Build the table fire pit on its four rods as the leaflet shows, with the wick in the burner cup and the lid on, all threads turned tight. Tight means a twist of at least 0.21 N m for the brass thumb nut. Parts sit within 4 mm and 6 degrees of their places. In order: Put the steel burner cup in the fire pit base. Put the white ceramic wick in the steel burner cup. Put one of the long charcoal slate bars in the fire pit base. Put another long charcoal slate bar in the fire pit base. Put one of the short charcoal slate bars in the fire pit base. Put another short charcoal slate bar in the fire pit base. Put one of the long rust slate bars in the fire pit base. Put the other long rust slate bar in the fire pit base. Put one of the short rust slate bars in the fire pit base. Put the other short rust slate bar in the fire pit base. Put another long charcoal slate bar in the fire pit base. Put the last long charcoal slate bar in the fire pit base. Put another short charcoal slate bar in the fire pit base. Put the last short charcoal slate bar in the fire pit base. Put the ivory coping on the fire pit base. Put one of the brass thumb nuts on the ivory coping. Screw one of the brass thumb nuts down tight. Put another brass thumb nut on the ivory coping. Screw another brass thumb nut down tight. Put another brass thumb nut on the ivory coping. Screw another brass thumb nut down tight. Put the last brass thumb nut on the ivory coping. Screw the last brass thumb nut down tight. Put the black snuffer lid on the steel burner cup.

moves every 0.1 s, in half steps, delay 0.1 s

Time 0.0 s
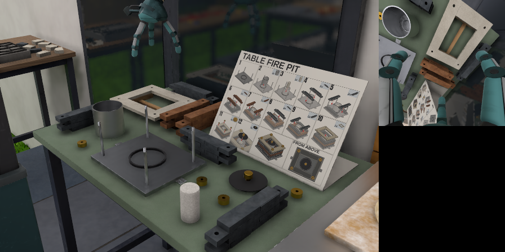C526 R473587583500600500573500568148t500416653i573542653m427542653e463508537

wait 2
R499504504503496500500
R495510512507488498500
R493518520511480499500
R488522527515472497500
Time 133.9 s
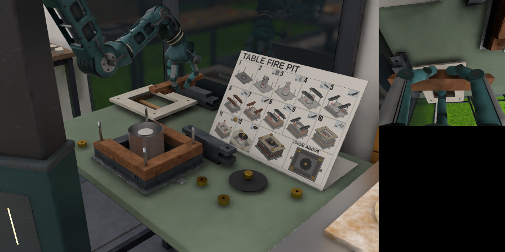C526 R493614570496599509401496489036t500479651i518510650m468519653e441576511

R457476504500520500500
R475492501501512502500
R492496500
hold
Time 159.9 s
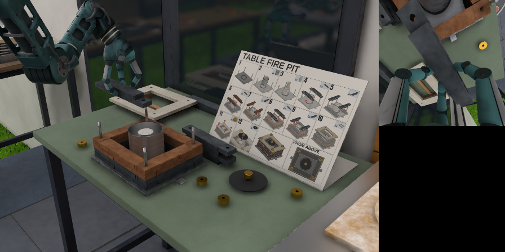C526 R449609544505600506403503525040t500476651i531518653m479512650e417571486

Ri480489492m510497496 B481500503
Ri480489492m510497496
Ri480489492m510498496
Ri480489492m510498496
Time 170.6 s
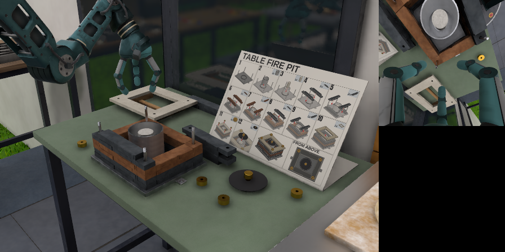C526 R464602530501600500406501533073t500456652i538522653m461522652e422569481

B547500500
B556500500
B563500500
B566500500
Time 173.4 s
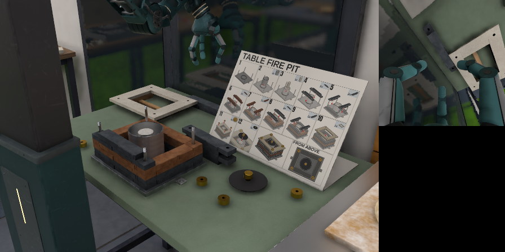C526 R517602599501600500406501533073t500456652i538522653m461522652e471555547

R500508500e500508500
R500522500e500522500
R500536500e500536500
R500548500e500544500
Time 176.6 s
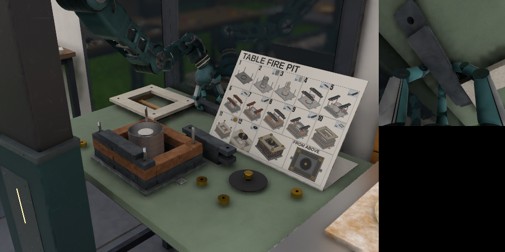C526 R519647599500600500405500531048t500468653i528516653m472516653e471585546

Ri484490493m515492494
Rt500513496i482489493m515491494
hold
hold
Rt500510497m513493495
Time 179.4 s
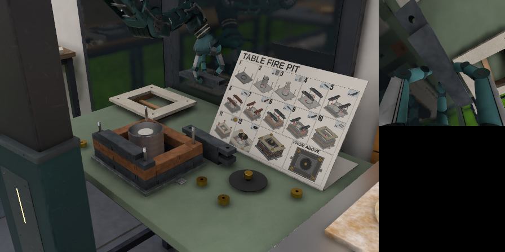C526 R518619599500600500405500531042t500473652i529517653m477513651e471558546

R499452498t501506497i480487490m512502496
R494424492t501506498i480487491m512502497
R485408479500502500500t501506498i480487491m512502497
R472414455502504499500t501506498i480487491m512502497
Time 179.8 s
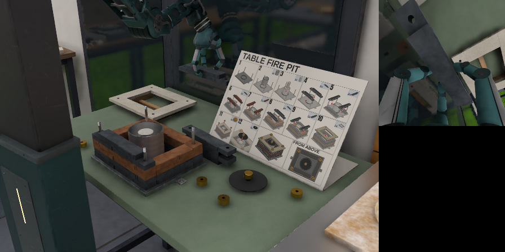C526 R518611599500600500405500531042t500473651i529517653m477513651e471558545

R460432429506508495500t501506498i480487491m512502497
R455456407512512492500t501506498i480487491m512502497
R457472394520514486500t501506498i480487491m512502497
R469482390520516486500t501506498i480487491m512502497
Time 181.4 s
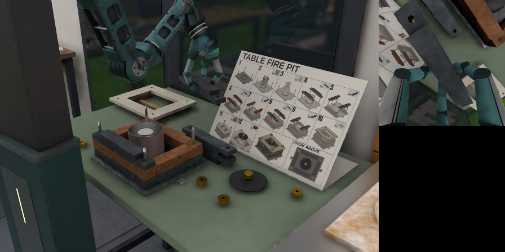C526 R514608549500600500416500555042t500473651i529517653m477513651e461580513

Rt501506498i480486491m512502497
Rt501506498i480486491m512502497
Rt501506498i480486491m512502497 B499500505
Rt501506498i480486491m512502497 B498500515
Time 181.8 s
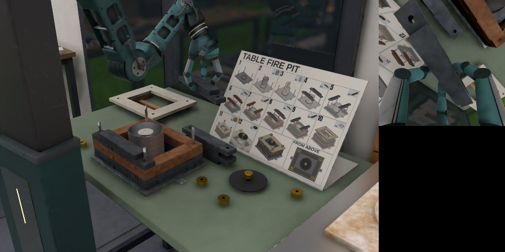C526 R514608549500600500416500555042t500473651i529517653m477513651e461580513

Rt501506498i480486491m512502497 B496500528
R497494500t501506498i480486491m512502497 B495500539
R496494501t501506498i480486491m512502497 B493500549
Rt501506497i480486490m512502496 B492500558
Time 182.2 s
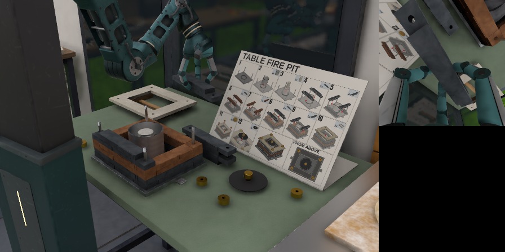C526 R508608554500600500413500549042t500473651i529517653m477513651e457580514

Rt501506497i480486490m512502496 B491499566
Rt501506498i480486491m512502497 B490499572
R497496499t501506498i480486490m511503497 B490499577
R497496499500498500500t501506498i480486490m511503497 B489499581
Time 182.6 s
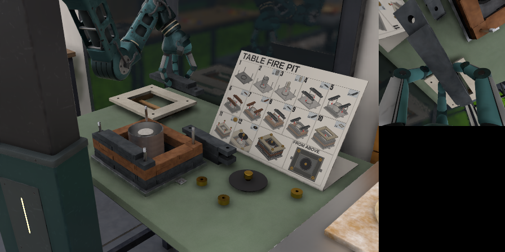C526 R493608562500600500406500535042t500473651i529517653m477513651e448579516

Rt501506498i480486491m512502497 B489499583
Rt501506498i480486491m512502497 B488499583
Rt501506498i480486491m512502497 B489499581
Rt501506498i480486491m512502497 B489499578
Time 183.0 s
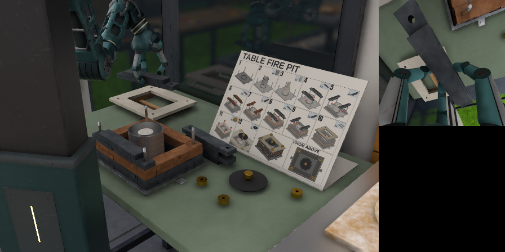C526 R465608571501600500400501508042t500473651i529517653m477513651e435580515

Rt501506498i480486491m512502497 B490499574
Rt501506498i480486491m512502497 B491499568
Rt501506498i480486491m512502497 B492499561
R502496500t501506498i480486491m512502497 B493499552
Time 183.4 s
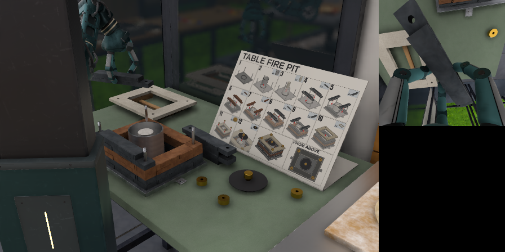C526 R443608573501600500401501489042t500473651i529517653m477513651e424580511

Rt501506498i480486491m512502497 B494499542
Rt501506498i480486491m512502497 B496500531
Rt501506498i480486491m512502497 B498500520
R502496500t501506498i480486491m512502497 B499500509
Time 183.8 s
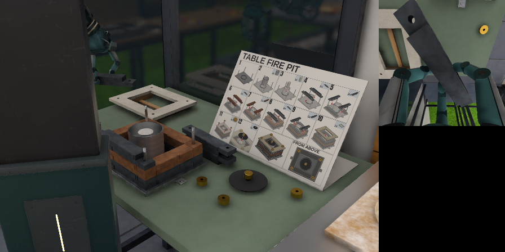C526 R427608571501600500403501474042t500473651i529517653m477513651e418580508

R504496501500502500500t501506498i480486491m512502497 B494500501
Rt501506498i480486491m512502497 B485500497
Rt501506498i480486491m512502497 B473500494
Rt501506498i480486491m512502497 B461500491
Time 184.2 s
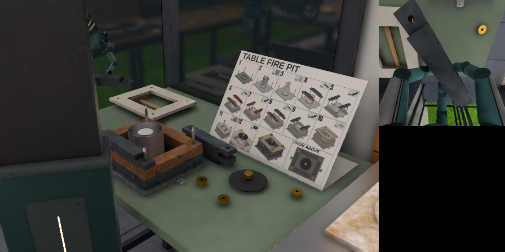C526 R426609570501600500404501473042t500473651i529517653m477514651e418580505

Rt501506498i480486491m512502497 B451500489
Rt501506498i480486491m512502497 B443501487
Rt501506498i480486491m512502497 B437501486
Rt501506498i480486491m512502497 B433501487
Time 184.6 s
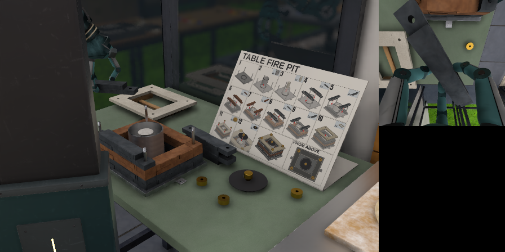C526 R432608550501600500403501476042t500473651i529517653m477513651e423580487

Rt501506498i480486491m512502497 B432501488
Rt501506498i480486491m512502497 B432501487
Rt501506498i480486491m512502497 B434501488
Rt501506498i480486491m512502497 B439500490
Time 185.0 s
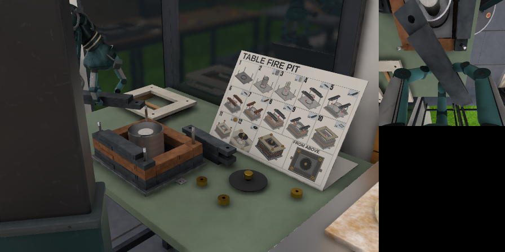C526 R441608522501600500402501480042t500473651i529517653m477513651e429580459

Ri480486490m512502496 B447500491
Ri480486490m512502496 B456500491
Rt501506498i480486491m512502497 B466500492
Rt501506498i480486491m511503497 B477500495
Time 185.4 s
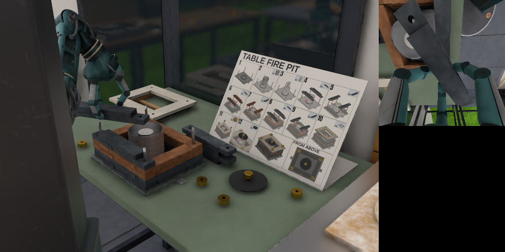C526 R446608501501600501402501482042t500473651i529517653m477513651e432580437

Rt501506498i480486491m511503497 B489500498
Rt501506498i480486491m512502497
Rt501506498i480486491m512502497
Rt501506498i480486491m512502497
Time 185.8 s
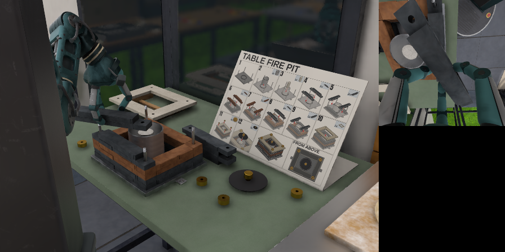C526 R448608492501600501401501483042t500473651i529517653m477513651e434580431

Rt501506498i480486491m512502497
Rt501506498i480486491m512502497
Rt501506498i480486491m512502497
Rt501506498i480486491m512502497
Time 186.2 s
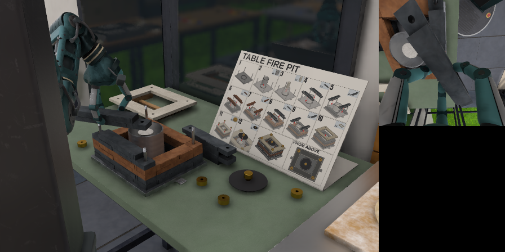C526 R448608494501600500401501483042t500473651i529517653m477513651e433580431

Rt501506498i480486491m512502497
Rt501506498i480486491m512502497
Rt501506498i480486491m512502497
R500492510504502500500t501506498i480486491m512502497
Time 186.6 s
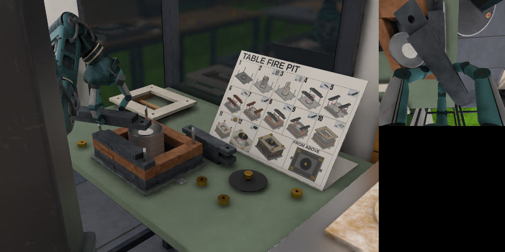C526 R448608493501600500401501483042t500473651i529517653m477513651e433580431

R500482538516506501500t501506498i480486491m512502497
R507474566526518503500i480486490m512502496
R520476585532540505500i480486490m512502496
R532482593532560509500t501506498i480486491m512502497
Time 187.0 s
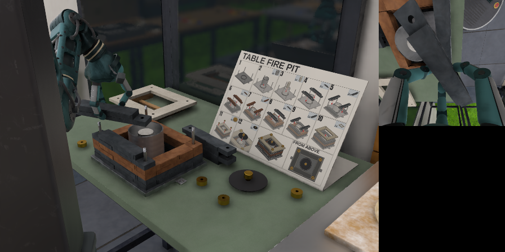C526 R448607499501600507401502486042t500473651i529517653m477513651e433578434

R538490600527568513500t500509496i480489492m512493494
R542494602521570515500
R544500602515572517500
R544502596509574518500
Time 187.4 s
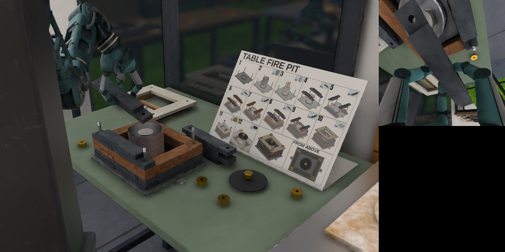C526 R456605522501596528406492533041t500475651i530517653m478513651e436570449

R541502578505568518500t500507498m510494496
R537500562503564516500
R532500539501558516500
R527498521499552516500
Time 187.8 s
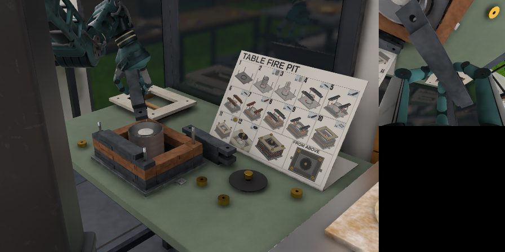C526 R464606539505595531435480573040t500475651i530517653m478513650e443553468

R524500509497550514500
R522498505501556514500m511495496
R526498499507568516500
R528498493509576520500m511495495
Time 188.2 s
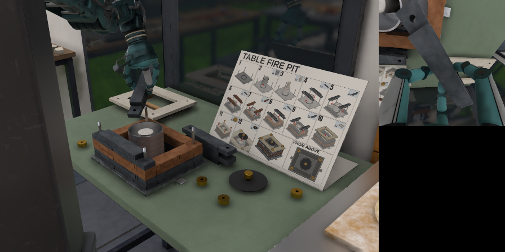C526 R470607542507596529469475592040t500475651i530517653m478513651e449535478

R528498491509578520500m511495495
R526496491509578520500m511495495
R526494491509578520500m511496495
R526492491507580522500m511496495
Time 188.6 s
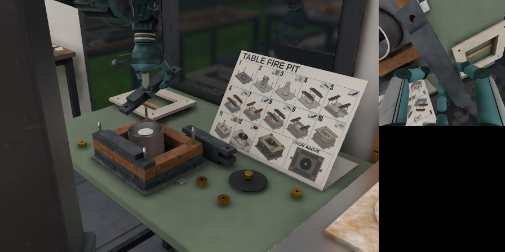C526 R475608541510595530525468591040t500475651i530517653m478513651e457531478

R526492491507580522500m511496495
R525492485509576520500m511496495
R519490473511570516500m511496495
R516488463509568516500m511496496
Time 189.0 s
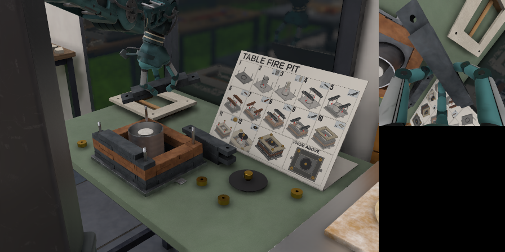C526 R481607539513595529574472561040t500475651i530517653m478513651e463539472

R516486457509570518500i479489491m511497496
R518488455507576520500i479489491m511497496
R518496451497576522500i479489491m512497495
R516506451487570523500i479489491m512497495
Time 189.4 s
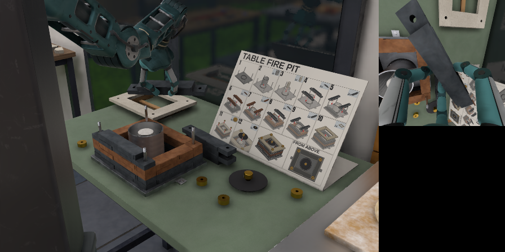C526 R484606532515595527595479521040t500475651i530517653m478513651e464555459

R506518448479554523500i479489491m512497495
R494526450473538523500i479489491m512497496
R486526459475520517500i479489491m512497496
R487518469484508511500i479489491m512497496
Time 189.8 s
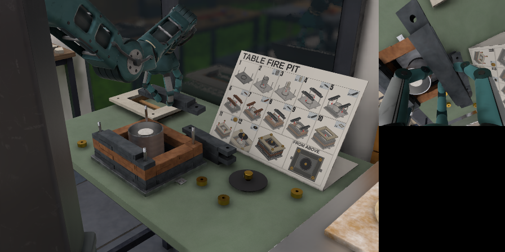C526 R486610520506599508597496476040t500475651i530517653m478513651e466559454

R491506484i479489491m512498495
R496500492498500500500t500506497i478489491m512498495
Ri478489491m512498495
Ri478489491m512498496
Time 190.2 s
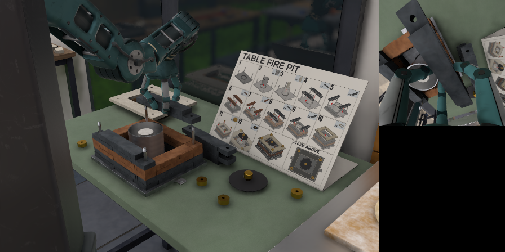C526 R484613516501600500596499472040t500475651i530517653m478513651e466559454

R500496500500500500500i478489491m512498496
R502498496500500502500t500506498i478489491m512498496
R504500492500500504500i478489491m512498496
R504504490i478489491m512498496
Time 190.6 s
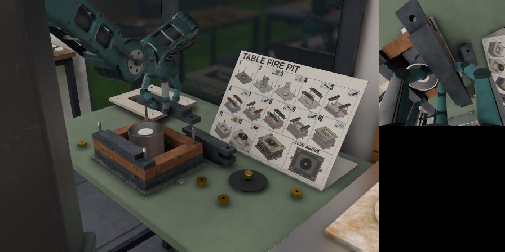C526 R484613516501600500596499472040t500475650i530517653m478513651e466559454

R502504494i478489491m512498496
R500508496498500500500i478489491m512499496
R498510498i478489491m512499496
R498512500t500505498i478489491m512499496
